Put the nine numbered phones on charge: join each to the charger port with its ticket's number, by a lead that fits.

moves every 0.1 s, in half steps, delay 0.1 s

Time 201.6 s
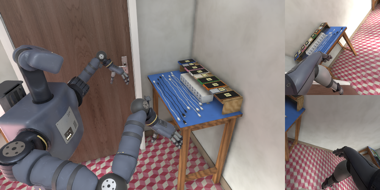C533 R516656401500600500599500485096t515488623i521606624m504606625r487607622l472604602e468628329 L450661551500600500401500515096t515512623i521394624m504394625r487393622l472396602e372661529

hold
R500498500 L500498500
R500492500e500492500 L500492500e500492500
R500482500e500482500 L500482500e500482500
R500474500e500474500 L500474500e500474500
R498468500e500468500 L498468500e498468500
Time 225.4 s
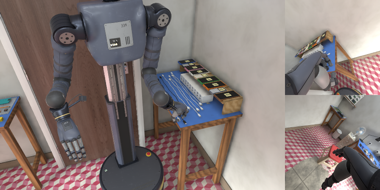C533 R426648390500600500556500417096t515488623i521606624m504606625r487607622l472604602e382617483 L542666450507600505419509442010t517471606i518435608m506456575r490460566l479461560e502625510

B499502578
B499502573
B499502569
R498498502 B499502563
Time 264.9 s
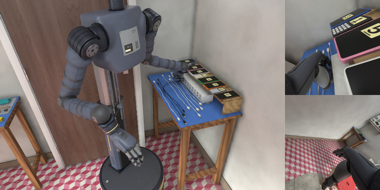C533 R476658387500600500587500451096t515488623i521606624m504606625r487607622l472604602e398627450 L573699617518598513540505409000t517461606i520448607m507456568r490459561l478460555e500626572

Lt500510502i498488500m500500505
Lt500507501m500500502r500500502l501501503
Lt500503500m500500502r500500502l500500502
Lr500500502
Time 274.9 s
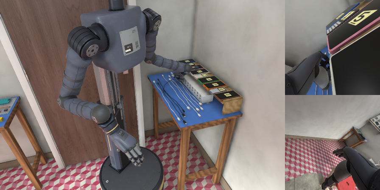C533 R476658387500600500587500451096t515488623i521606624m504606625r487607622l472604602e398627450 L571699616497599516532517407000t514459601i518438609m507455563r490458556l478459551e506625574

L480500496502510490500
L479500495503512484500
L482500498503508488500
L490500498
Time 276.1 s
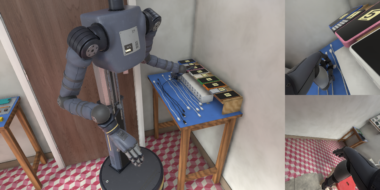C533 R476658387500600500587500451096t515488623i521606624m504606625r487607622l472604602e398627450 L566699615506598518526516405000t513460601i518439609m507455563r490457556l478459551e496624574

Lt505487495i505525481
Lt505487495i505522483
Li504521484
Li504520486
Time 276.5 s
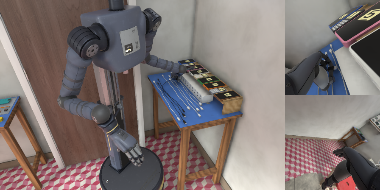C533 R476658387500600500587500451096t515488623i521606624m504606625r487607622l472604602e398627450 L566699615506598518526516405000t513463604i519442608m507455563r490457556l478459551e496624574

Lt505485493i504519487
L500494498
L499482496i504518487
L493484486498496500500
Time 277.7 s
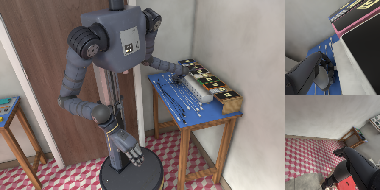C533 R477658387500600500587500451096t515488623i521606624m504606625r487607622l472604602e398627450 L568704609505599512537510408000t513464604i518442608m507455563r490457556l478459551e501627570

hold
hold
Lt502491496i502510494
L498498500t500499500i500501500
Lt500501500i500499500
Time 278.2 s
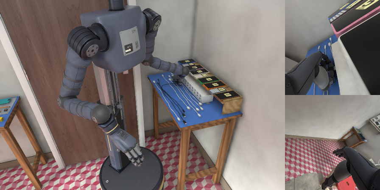C533 R476658387500600500587500451096t515488623i521606624m504606625r487607622l472604602e398627450 L568704609505599512537509408001t513464604i518442609m507455563r490457556l478459551e501627570

L500496500t500503501i500499499
L500488500t500504500i500498498
L498480500t501507502i500494499m500501502r500501502l500501501
L491474494t503507501i499493499m500501506r500502503
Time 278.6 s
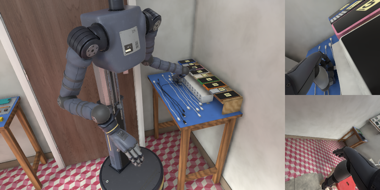C533 R476658387500600500587500451096t515488623i521606624m504606625r487607622l472604602e398627450 L568702609505599512537510408006t512468605i518438608m507455563r490457556l478459551e500626571

L486470489t504503501i500496500r501503504l501502505
L482474488i499500500m500500506r500501506l501501504
L482484490t502499500i500501500m499500505r500500504
L489492494m499500504r500500502l500500502
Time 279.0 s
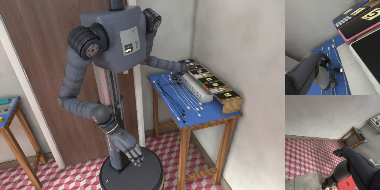C533 R476658387500600500587500451096t515488623i521606624m504606625r487607622l472604602e398627450 L565697607505599512537509408013t516472606i517433608m507457570r490460562l478461556e495626571

L495496497m500500503r500500502
Lr500500502l500500502
Lr500500502
Lr500500502l501500502
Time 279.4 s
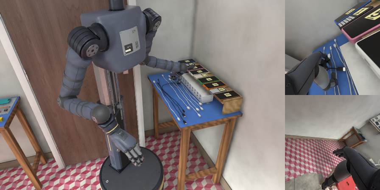C533 R476658387500600500587500451096t515488623i521606624m504606625r487607622l472604602e398627450 L563696607505599512537510408012t517472606i517433608m506457574r490460565l478461558e494625571

hold
hold
Le498514473
L502500500e499528440
Le501534422
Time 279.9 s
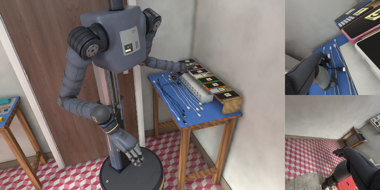C533 R476658387500600500587500451096t515488623i521606624m504606625r487607622l472604602e398627450 L564696607505599512537509408012t517472606i517433608m506457574r490459566l479461559e494626569

Le507530422
Le513526421
Le520522420
Le522518427
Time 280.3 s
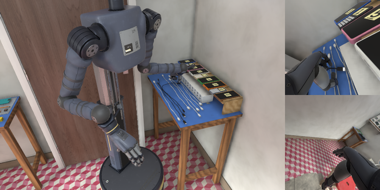C533 R476658387500600500587500451096t515488623i521606624m504606625r487607622l472604602e398627450 L564696607505599512537509407012t517472606i517433608m506457574r490459566l479461559e497634548

hold
hold
hold
L498484502500502500500t500498501i500503500
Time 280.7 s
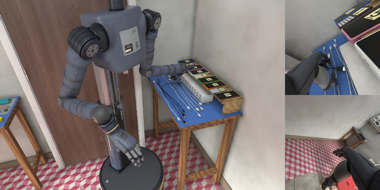C533 R476658387500600500587500451096t515488623i521606624m504606625r487607622l472604602e398627450 L564696607505599512537509407012t517472606i517433608m506457574r490459566l479461559e498635543

L498470502500508500500t501497500i501503499
L500468502500518502500t502490497i502510496m500500498r500500498l500500498e469492520
L500478502499530504500t500498499i500503499m499500500r500501500l500501500e456486540
L496484507499536506500t501493497i501507497m500500498r500500498l500500499e452482543
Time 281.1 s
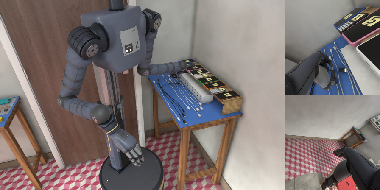C533 R476658387500600500587500451096t515488623i521606624m504606625r487607622l472604602e398627450 L563690607505599511525510404002t518465605i519441605m506457573r490460565l479461558e492634547

L496488509499536506500t499504502i499496503m500500501r500500501l500500501
L495492511499536504500i499496502
L494500511499536504500
L494508509499536504500
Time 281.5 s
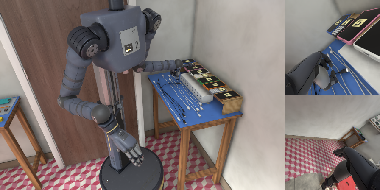C533 R476658387500600500587500451096t515488623i521606624m504606625r487607622l472604602e398627450 L562689609504599510501510400006t517468606i518438608m506457574r490460566l479461559e486631553

L496514507499536504500t500501500
L497522505499530504500
L499526504499520504500
L502526502500510502500
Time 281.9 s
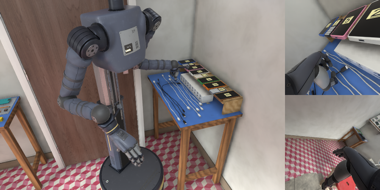C533 R476658387500600500587500451096t515488623i521606624m504606625r487607622l472604602e398627450 L562693610502600508476509403008t517469606i518437608m506457574r490460566l479461559e479627559

L500522500
L498514498
L500506498
L500502500
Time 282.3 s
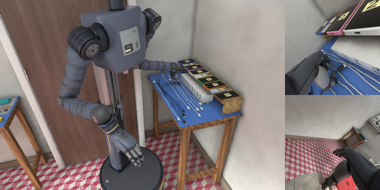C533 R476658387500600500587500451096t515488623i521606624m504606625r487607622l472604602e398627450 L562696610502600508475509404008t517469606i518437608m506457574r490460566l479461559e480627559

hold
hold
L513512499
L525524499
L527530498
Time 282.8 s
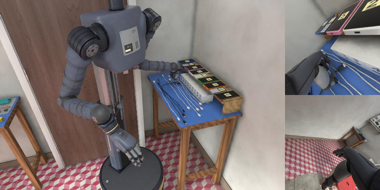C533 R476658387500600500587500451096t515488623i521606624m504606625r487607622l472604602e398627450 L563698610502600508475508404008t517469606i518437608m506457574r490460566l479461559e483628559

L518530500e524506503
L508526500
L502518500
hold
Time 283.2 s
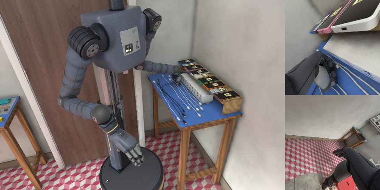C533 R477658387500600500587500451096t515488623i521606624m504606625r487607622l472604602e398627450 L567704610502600508475508404008t517469606i518437608m506457574r490460566l479461559e487629559

hold
L500506500t501500501
hold
Lt501496501i500504500
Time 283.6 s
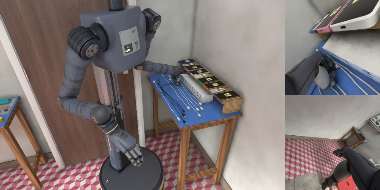C533 R476658387500600500587500451096t515488623i521606624m504606625r487607622l472604602e398627450 L567704610502600508475508404007t517469606i518437608m506457574r490460566l479461559e487629559

L500508500i501505500
L500510500t501496500
L500510502t501499500i500501500
Lt501498499i500503498r500500499
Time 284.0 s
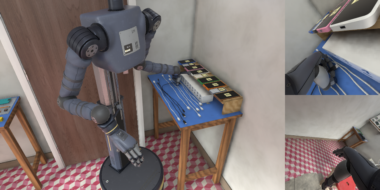C533 R476658387500600500587500451096t515488623i521606624m504606625r487607622l472604602e398627450 L567704610502600508475508404004t517467606i518440608m506457574r490460566l479461559e487629559

Lt502495498i501506497m500500497r500500497l500500498
Lt502493497i502508496l501500497
Lm500500497r500500497
Lt502493498i501507497m500500497r500500497l501499497
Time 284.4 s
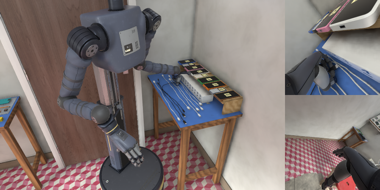C533 R476658387500600500587500451096t515488623i521606624m504606625r487607622l472604602e398627450 L567704610502600508475508404002t517466605i519442607m506457571r490460563l479461557e487629559

L500506502t502491497i501509496m500500497r500500497
L498494502t503483491i503516490m500500497r500500497l500500498
L491478502500498500500t504476485i505522484m500500497r500500497l500500498
L479460502503490497500t504475484i505523484m500500497l500499498
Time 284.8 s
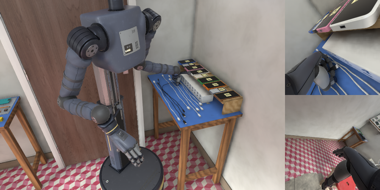C533 R476658387500600500587500451096t515488623i521606624m504606625r487607622l472604602e398627450 L566703610502600508475508403001t517466606i519443607m506457568r490460560l479460554e486629559

L466444499505480495500m500500497r500499498l500499498e465494484
L452432495508472493500e455484498
L447430497510468494500t504475483m500499498r500499499l500499499e453476516
L462458506508466493500e479488512
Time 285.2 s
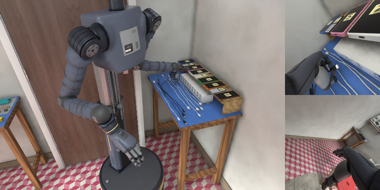C533 R476658387500600500587500451096t515488623i521606624m504606625r487607622l472604602e398627450 L558691610505599513491513401001t517465606i519443607m506457564r490459558l479459552e477626558

L486492515508466493500t504475482m500499499r499499499l500499499e512502509
L516524520508468493500e545514510
L535544520507472495500e567520504
L540546515505480497500t503474479i504519487r500499499e568522499
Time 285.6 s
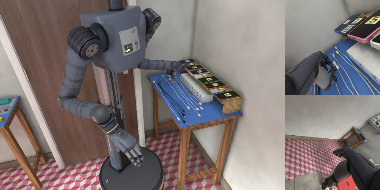C533 R476658387500600500587500451096t515488623i521606624m504606625r487607622l472604602e398627450 L557691613506598520515518403000t518464606i519446605m506455563r490458557l478458551e484628560

L534538512503488497500t503474481i504520486
L525524510502494498500
L519512508t503476484i505521485
L511506505
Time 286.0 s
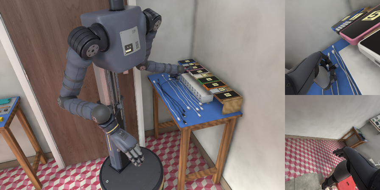C533 R477658387500600500587500451096t515488623i521606624m504606625r487607622l472604602e398627449 L563697616506597522523520405000t518462605i519445607m506455563r490457556l478458551e492630559

L506504501
hold
hold
L500500500i505522483
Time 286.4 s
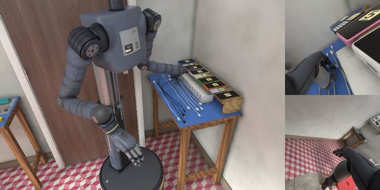C533 R476658387500600500587500451096t515488623i521606624m504606625r487607622l472604602e398627449 L565698616505597522523520405000t518462605i519445607m506455563r490457556l478458551e494631560

hold
hold
hold
hold
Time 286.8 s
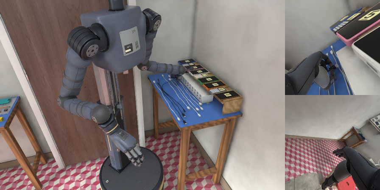C533 R476658387500600500587500451096t515488623i521606624m504606625r487607622l472604602e398627449 L565699616506597522523520405000t518462605i519445607m506455563r490457556l478458551e495631560

hold
L503500488498500500500t503478485i505521484
L503502478496500499500t502482489i503517488m500499499r500499499
L502504480484504498500t502486492i503514491
L500504490470506497500t501489494i502511493
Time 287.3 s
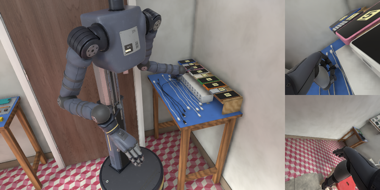C533 R476658387500600500587500451096t515488623i521606624m504606625r487607622l472604602e398627449 L566699613506598520523518404000t517462606i519445607m506455562r490457556l478458551e494631559

L501502496464508496500t502490495i502510495
L501504496464508496500t501491495i501508495
L502508490470506497500t501492496i501508496
L503512484478504497500i501507496
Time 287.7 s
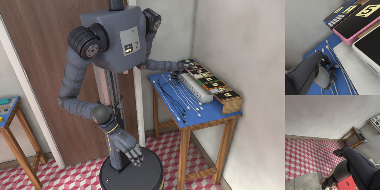C533 R476658387500600500587500451096t515488623i521606624m504606625r487607622l472604602e398627449 L566700611509599494518493402000t517463606i519445607m506454562r490457555l478458551e492629562

L501516486t501493496
L500518492i501506496
hold
L500504500t502493497i501506497
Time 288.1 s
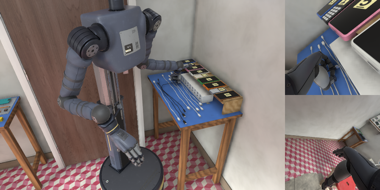C533 R476658387500600500587500451096t515488623i521606624m504606625r487607622l472604602e398627449 L566703608510599488517486402000t517463606i519445607m506454562r490457555l478458551e493629562

hold
hold
Lt501495498i501504498
Lt500498499i500502499
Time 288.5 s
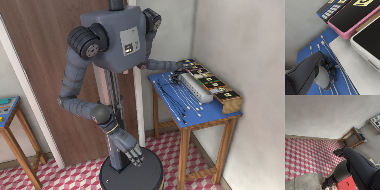C533 R476658387500600500587500451096t515488623i521606624m504606625r487607622l472604602e398627449 L566703608510599488517486402000t517464606i519445607m506454562r490457555l478458551e493629562

Lt500501500i500499500
Lt500502500i500498500
Lt500503500i499497500
Lt500505501i499496500
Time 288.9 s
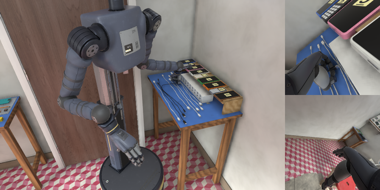C533 R476658387500600500587500451096t515488623i521606624m504606625r487607622l472604602e398627449 L566703608510599488517486402001t517465607i519444608m506454562r490457555l478458551e493629562

Lt500506500i499492500m500501505r500502504l500502504
Lt500504499m500501506r500501503l500501503
Lm500502508r500502506l501502506
Lt501500500m500501507r500501503l501500503
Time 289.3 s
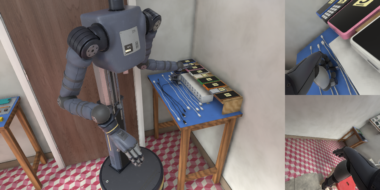C533 R476658387500600500587500451096t515488623i521606624m504606625r487607622l472604602e398627449 L566703608510599488517486402011t517471606i518436608m506456567r490458559l478459554e493629562

Ll500500503
L500500502m500500503r500500502l500500502
L499500504
L498500508r500500502
